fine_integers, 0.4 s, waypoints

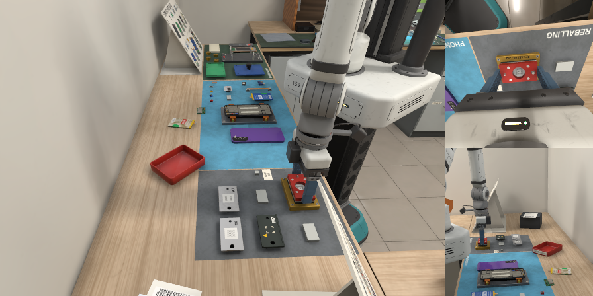R 387 196 817, 0 0 -100, 54 84 0, 77. Base. Camera 801 463 1261, -46 -66 -60, -82 58 0
38713,19565,81703,-8841,-30107,10,7697,0,0,0

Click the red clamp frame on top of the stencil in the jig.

38733,19575,81782,-8824,-30047,110,9198,-27,0,-1
